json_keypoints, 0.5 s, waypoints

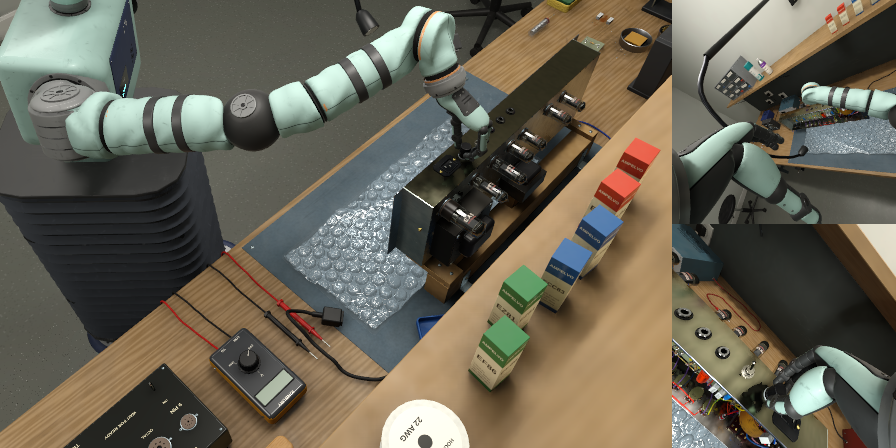R 708 -254 261, 0 0 -100, 70 -71 0, 12, tips 13 27 105, 18 52 106, 3 50 105. L 340 -46 601, 0 0 -100, -100 0 0, 81, tips 13 10 103, 18 -89 104, 3 -89 105. Camera 474 -966 1021, 2 59 -80, 100 -3 0
{"right": {"points": [707.5, -253.8, 380.9, 696.7, -243.0, 260.8, 718.7, -265.5, 261.0], "thumb": [12.9, 27.0, 104.8], "index": [18.1, 52.0, 106.0], "middle": [3.5, 50.3, 105.5]}, "left": {"points": [340.7, -46.1, 720.6, 290.2, -46.2, 600.7, 390.8, -46.1, 600.5], "thumb": [12.7, 10.3, 103.3], "index": [17.8, -89.0, 104.3], "middle": [3.4, -89.5, 105.3]}}

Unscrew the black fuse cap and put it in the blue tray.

{"right": {"points": [707.8, -254.3, 381.4, 697.4, -252.4, 261.4, 717.0, -256.6, 261.3], "thumb": [13.7, 42.7, 99.8], "index": [16.8, 39.6, 102.2], "middle": [3.2, 46.0, 103.2]}, "left": {"points": [340.4, -46.6, 720.6, 289.9, -46.7, 600.8, 390.5, -46.6, 600.5]}}
